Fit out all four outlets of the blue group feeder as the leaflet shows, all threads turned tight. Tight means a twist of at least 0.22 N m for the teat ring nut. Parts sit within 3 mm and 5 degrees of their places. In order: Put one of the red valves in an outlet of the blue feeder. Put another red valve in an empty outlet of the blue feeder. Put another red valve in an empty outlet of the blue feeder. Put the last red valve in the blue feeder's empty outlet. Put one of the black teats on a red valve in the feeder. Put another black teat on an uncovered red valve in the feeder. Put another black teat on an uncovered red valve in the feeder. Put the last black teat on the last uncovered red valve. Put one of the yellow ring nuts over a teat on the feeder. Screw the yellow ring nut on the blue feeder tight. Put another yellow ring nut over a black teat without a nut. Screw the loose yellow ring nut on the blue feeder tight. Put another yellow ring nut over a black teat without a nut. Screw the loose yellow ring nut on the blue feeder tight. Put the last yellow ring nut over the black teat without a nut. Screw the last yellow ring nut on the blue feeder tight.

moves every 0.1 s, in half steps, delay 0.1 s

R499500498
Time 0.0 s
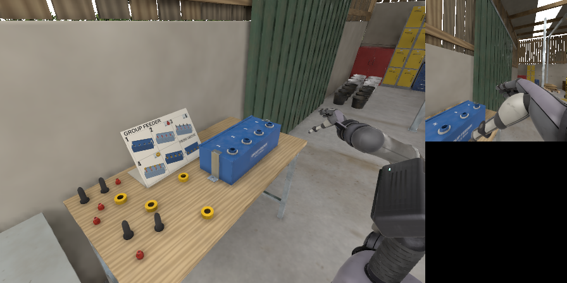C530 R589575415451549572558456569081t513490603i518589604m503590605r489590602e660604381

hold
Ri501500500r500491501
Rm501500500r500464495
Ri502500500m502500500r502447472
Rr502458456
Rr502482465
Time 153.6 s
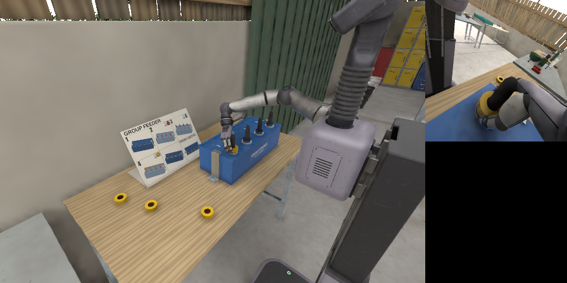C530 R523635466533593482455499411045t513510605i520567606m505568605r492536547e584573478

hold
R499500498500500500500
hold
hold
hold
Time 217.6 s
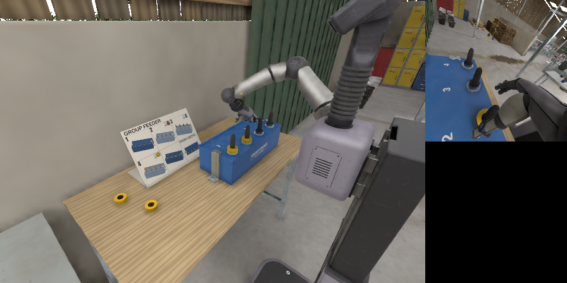C530 R542611494501593538600501496081t512492604i520586605m505586605r492534555e581540466

B517507544
R496500498 B520508553
B522509560
B524511567
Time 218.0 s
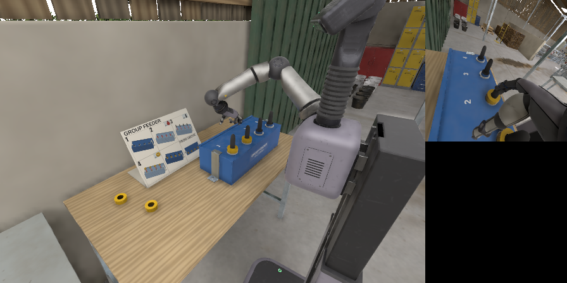C530 R517611488496593537600500510081t512492604i520586605m505586605r492534555e562540465

B526512571
B527512575
B528512577
B528513578
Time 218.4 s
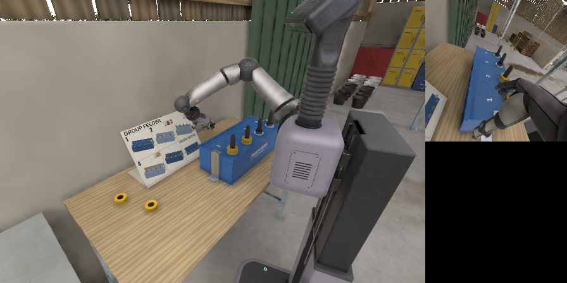C530 R481611472488593536595500531081t512492604i520586605m505586605r492534555e530540459

B528513578
B527512576
B526511573
B524511568
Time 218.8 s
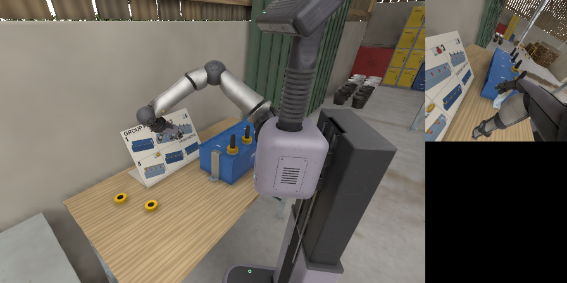C530 R447611445480593532585500553081t512492604i520586605m505586605r492534555e497540445

B522510562
B520508554
B517507546
B514506537
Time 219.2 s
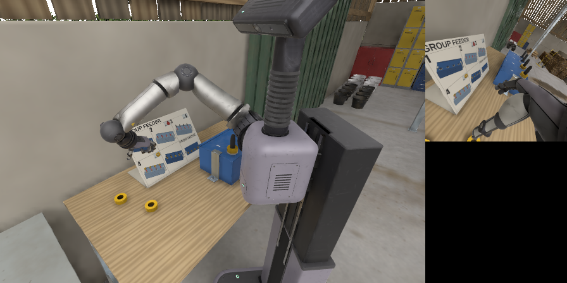C530 R425611418474593528573500568081t512492604i520586605m505586605r492534555e475540428

B510504528
B506502518
B502501508
hold
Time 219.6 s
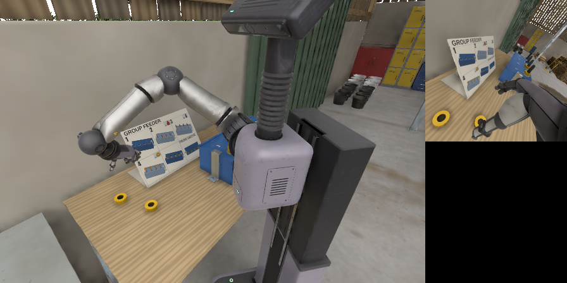C530 R417611404472593525567500574081t512492604i520586605m505586605r492534555e465540418

hold
hold
hold
R486510512500484500500
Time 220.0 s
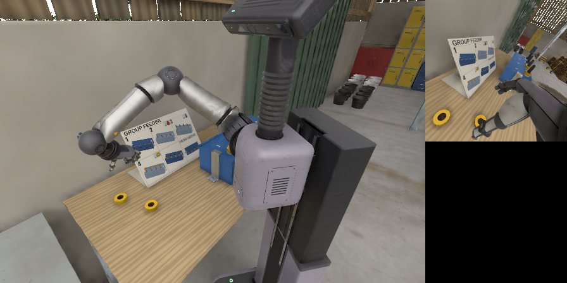C530 R417611405472593525567500574081t512492604i520586605m505586605r492534555e465540418

R471524530500466500500
R455552555501446502500
R444578570501436502500
R442604574501434502500
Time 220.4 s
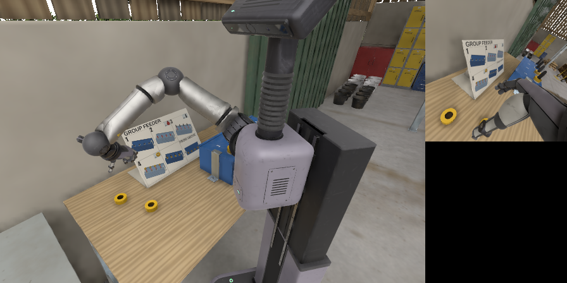C530 R412615409468593520553500585081t512492604i520586605m505586605r492534555e465542421

R447620567500438500500
R456626551500446500500
R465628536500454500500
R474620522501464502500
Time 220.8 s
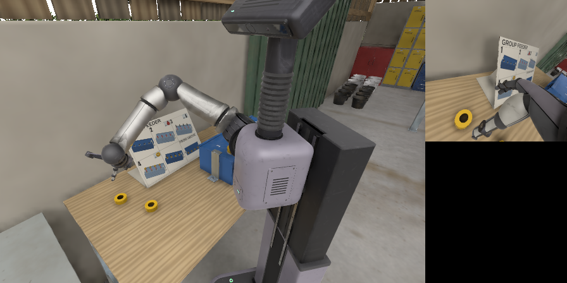C530 R402635421463593506518500598081t512492604i520586605m505586605r492534555e463550428

R483610514501472502500
R491594508501480502500
R495578504500486500500
R498560501498492501500
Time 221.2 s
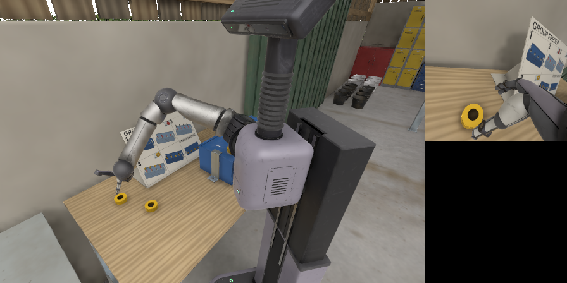C530 R398654424462593500500500600081t512492604i520586605m505586605r492534555e458561427

R500544500498494501500
R503526500
hold
hold
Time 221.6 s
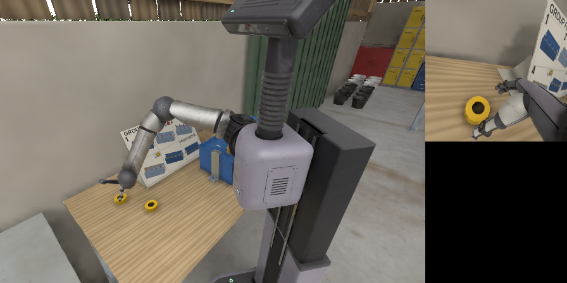C530 R397665424462592498494500600081t512492604i520586605m505586605r492534555e456567426

hold
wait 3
R492512497t500506501i500493501m500495500
R485526495
R479536494t500505500i500494500m500495500
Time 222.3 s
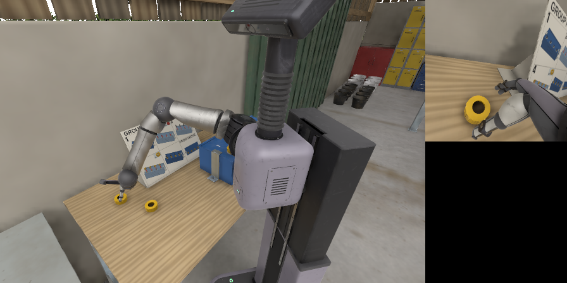C530 R397666424462592497494500600078t512494604i520584605m505585605r492534555e456568426

R480534496t500503500i500496500m500495500
R487530498t500503500i500496500m500495500
R493522498t500503500i500495500m500495500
R499512498t500503500m500495500
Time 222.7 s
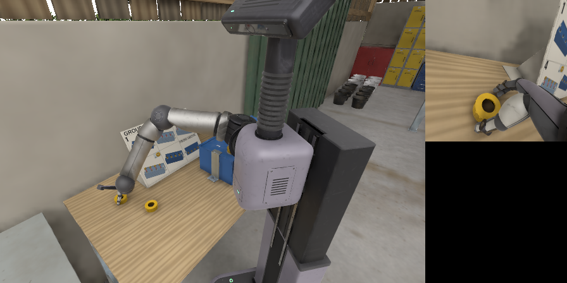C530 R394673424462592497494500600065t513500605i520577605m505578605r492534555e454575422

Rt500503500i500496500m500495500
Rt500503500i500495500m500495500
Rt500503500i500495500m500495500
Rt500503500i500495500m500495500
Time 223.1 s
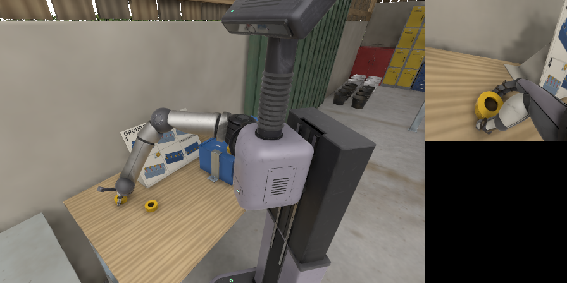C530 R393674424462592498494500600056t513503605i520571605m505572605r492534555e454576422

Rt500503500i500495500m500495500
Ri500495500m500495500
Rt500498500i500501500m500495500
Ri500501500m500495500
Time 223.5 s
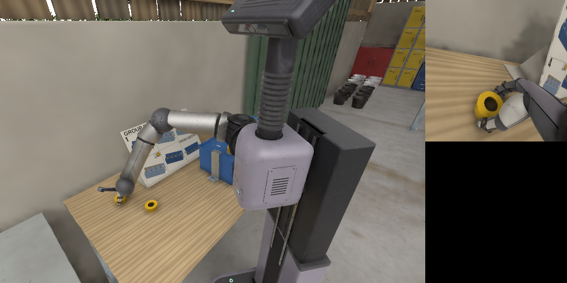C530 R393674424462592498494500600049t513505605i520566606m505566605r492534555e454576422

Rt500503500i500498500m500499500
Rt500511499i500494499m500498499r500500499
R502494499t501518499i499491499m500495498r500500497
R502468499t501518499i499491499m500493498
R502434499t501519498i499490498m500491498r500500498
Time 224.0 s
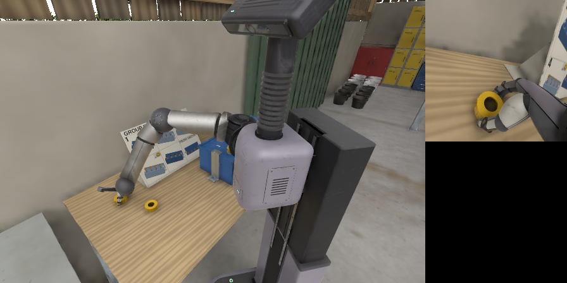C530 R393674424462592497494500600046t513506605i520565605m505565605r492534553e454576422

R503396497500498500500t501518498i499489498r500500498
R509370495500494500500r500500498
R513354491500492500500i499490499r500500498
R519350486500492500500
